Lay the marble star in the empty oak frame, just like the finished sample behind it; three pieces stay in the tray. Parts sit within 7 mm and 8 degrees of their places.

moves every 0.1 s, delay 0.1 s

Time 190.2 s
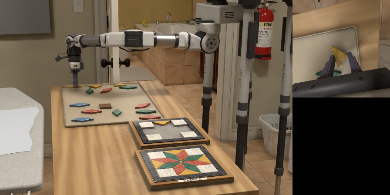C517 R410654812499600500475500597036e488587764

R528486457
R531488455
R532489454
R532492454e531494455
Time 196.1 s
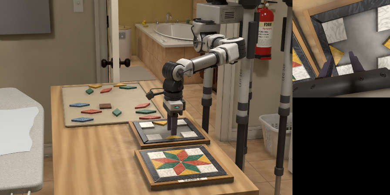C517 R524652646498600500483499599043e593586706

R488488537501518500500
R487490541500520500500
R486492543500521500500
R486492544501521500500
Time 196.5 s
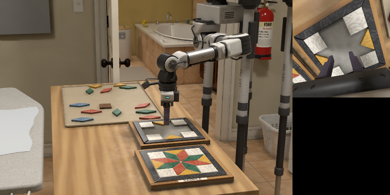C517 R519648662499600500510500600043e598583707

R485494544501521500500
R486495544501521500500
R486495544501521501500
R486495544501520501500
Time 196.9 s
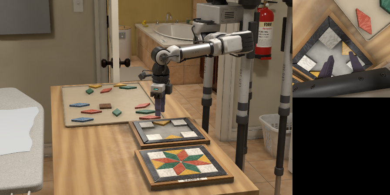C517 R513646680499600501538499592043e600580708

R486496544500520500500
R485497544500521500500
R485497544500521500500
R486498544501520500500
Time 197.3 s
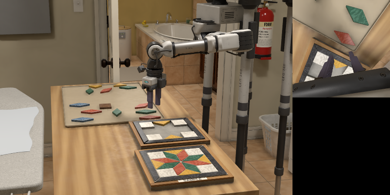C517 R508644697499600501563500577043e598579708

R486498544501520500500e489504496
R486498544501521500500e487503496
R486498544500521500500
R486498544500521500500
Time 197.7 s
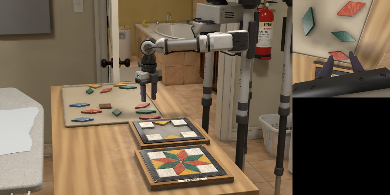C517 R502644715499600502583499556043e593579707

R485498544500520501500
R486499544501520501500
R486499544501520500500
R486500544500521500500
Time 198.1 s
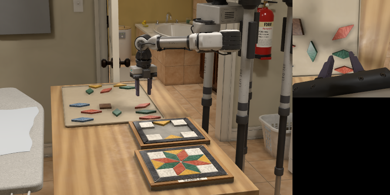C517 R497643731499600502594500534043e586579706

R486500544500521500500
R486500544500521500500
R486499544500520500500
R486500544500520500500
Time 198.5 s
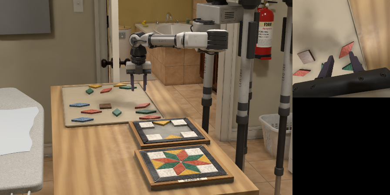C517 R491643749500600502600500505043e573579705

R486501544501520500500
R485501544501521501500
R485501544500521501500
R486501544500521501500
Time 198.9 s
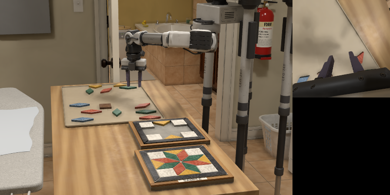C517 R485643769500600502596501472043e552579707

R486501544500520500500
R486502544500520500500
R486502544500521500500
R486502544500521500500
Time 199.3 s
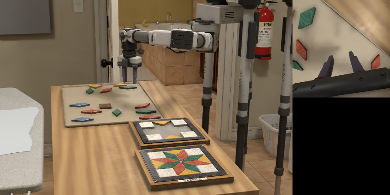C517 R479644787501600501584500446043e534579714

R486503543500521500500
R486503543500520501500
R486504544500520501500
R486504544500520501500
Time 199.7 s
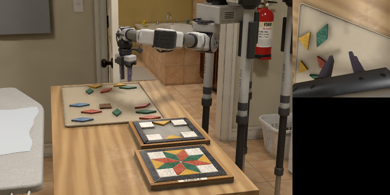C517 R474645804500600501565500424043e517580724

R486505544500521500500
R487506544500521500500
R487507543500521500500
R487509540500519501500
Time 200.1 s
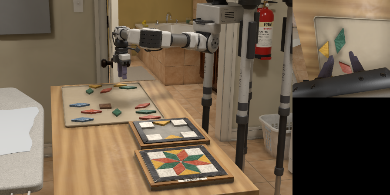C517 R468647822501600500540500408043e503582738

R488510535500517501500
R492510525500513501500
R496509514501508500500
R498506506501504500500
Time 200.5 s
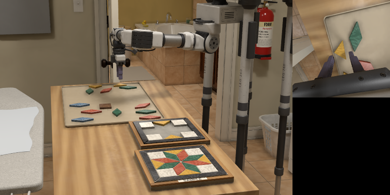C517 R465651833500600500523500403043e496585747

hold
hold
hold
R500506500
R500512500
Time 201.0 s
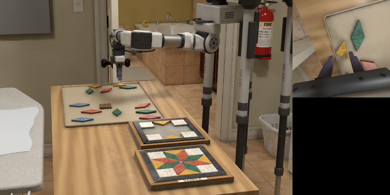C517 R464652834500600501521501402043e496586748

R501515500
R500514500500501501500
R500511500
R500508500
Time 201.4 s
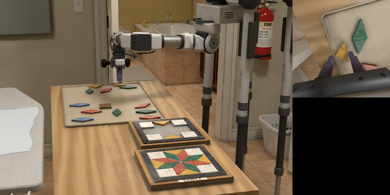C517 R464658834500600501520501402043e495589748

R500505500
R500503499
R502501493
R503501488
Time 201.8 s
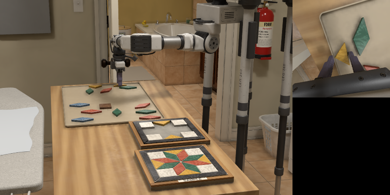C517 R464660833499600501520501402043e496589747

R502501488
R501502492
hold
hold
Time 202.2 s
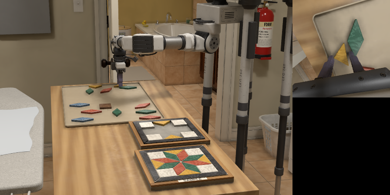C517 R465660829499600501520501402043e497589745

hold
R500500500500500500488
hold
hold
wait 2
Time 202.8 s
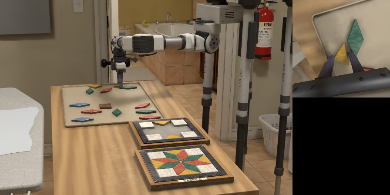C517 R465660829499600501520501402037e497589745

hold
R500500500500500500494
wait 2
R501494497
R503487493500499500500e505496493
R508482482500495500500e512492484
R513481472500491500500e520490474
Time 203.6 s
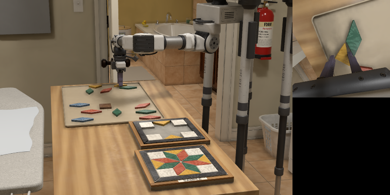C517 R466658828499600501520501402036e498588743

R518482460500488500500e529488466
R521484453500487499500e537490460
R523487449500486499500e543492459
R524490448500485499500
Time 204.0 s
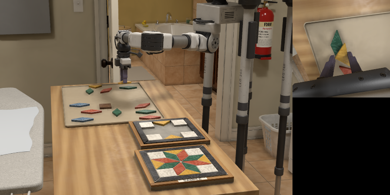C517 R473650811499600501537501407036e514583726

R524492447499485500500
R523493447499486500500
R523494448500486500500
R523495448500486499500
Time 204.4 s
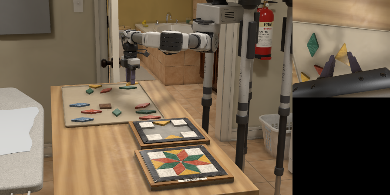C517 R483647790499600500555501417036e536581712

R524496447500485499500
R524496447500485500500
R524497447500486500500
R524498448499486500500
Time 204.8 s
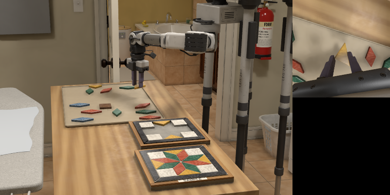C517 R493645768499600501571501430036e563581705

R524498448499486499500
R523498447500485499500
R523499447500485500500e554505504
R524500447500486500500e550506507
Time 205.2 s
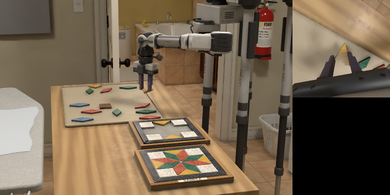C517 R502644747500600501584501446036e586581705

R524500447499486500500
R524501447499485500500
R524501447499485500500
R524502447500486500500
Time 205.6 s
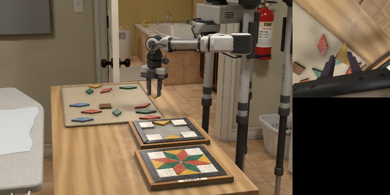C517 R512645726499600500593501464036e604583709

R524502447500486499500
R523502447500486499500
R523503447499485500500
R524504448499485500500
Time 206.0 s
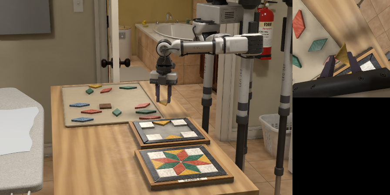C517 R522645704500600500599500483036e613584713

R524504448499486500500
R523505448500486500500
R523507447500486500500
R523508449499486500500
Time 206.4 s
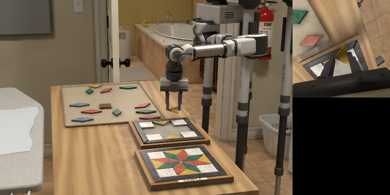C517 R531647683499600500600501504036e617586715

R521509454499487500500
R517511463499489500500
R511511476500493499500
R505509488500496500500
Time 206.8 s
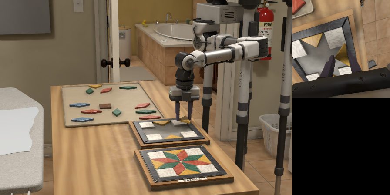C517 R539651667499600500598501519036e617588715

R502504495499498500500
hold
R500500500
hold
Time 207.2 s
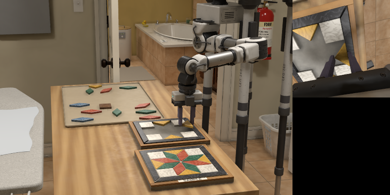C517 R540653663499600499597501523036e616589714

hold
hold
R499501500501500500500
R499504500
R499507500
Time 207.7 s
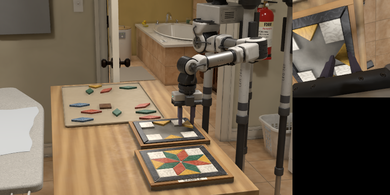C517 R540653663499600500597501523036e616589714

R500508500
R500506500
R501503500
R501501500
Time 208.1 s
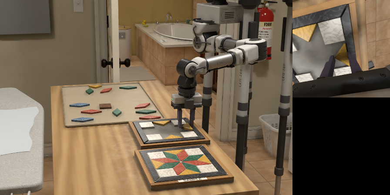C517 R540656663499600500597501523036e616590714

hold
hold
R500500500500499500510
R500500500500499500507
hold
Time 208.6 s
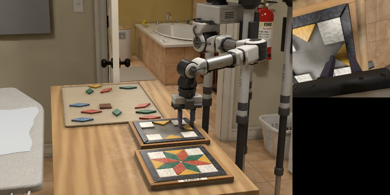C517 R540656663499600500597501524036e616590714

hold
hold
hold
R500499501
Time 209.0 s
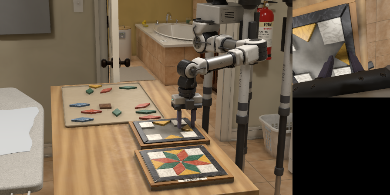C517 R540656663499600500597501524043e616590714

R498494504
R495489508500501500500
R488485517500505500500
R482485526500508500500e499494500
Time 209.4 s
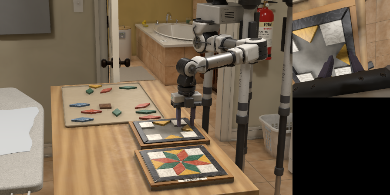C517 R539654665499600500597501523043e616589714

R474486537500511500500e496497498
R470487544500513500500e493494497
R468489547500514500500e491493496
R468491547501514501500
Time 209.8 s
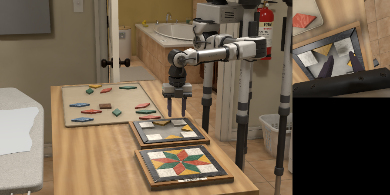C517 R530648679499600500600501509043e614587713

R468493547501514500500
R469494547501514500500
R468495548500514500500
R468496548500514500500
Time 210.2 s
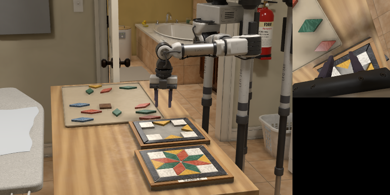C517 R517645698499600500599501490043e608584711

R468497548500514500500
R468497547501514500500
R468497547501514501500
R468497547500514501500
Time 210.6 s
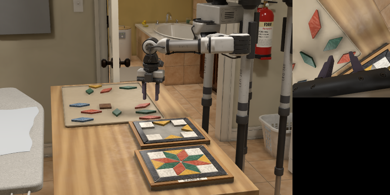C517 R503644719500600500595500468043e591583706

R468498548500514500500
R468498548500514500500
R468499548501514500500
R468499547501514500500
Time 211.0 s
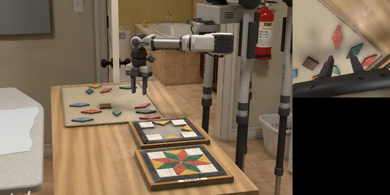C517 R490643739499600500586500450043e572581704

R468500547500514500500
R467500547500514500500
R468501548500514501500
R468501548500514501500
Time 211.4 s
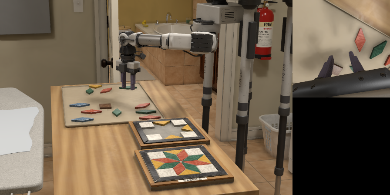C517 R478643756500600500577500436043e555581706

R468501548500514500500
R468502547500514500500
R468503547501514500500
R468503547501514500500
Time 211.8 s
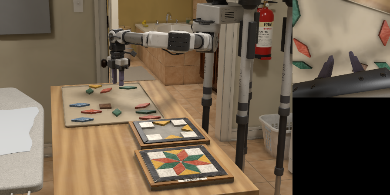C517 R464644777500600500560500420043e528582717

R468503548500514500500
R468503548500514501500
R468504547500514501500
R468505546500514501500
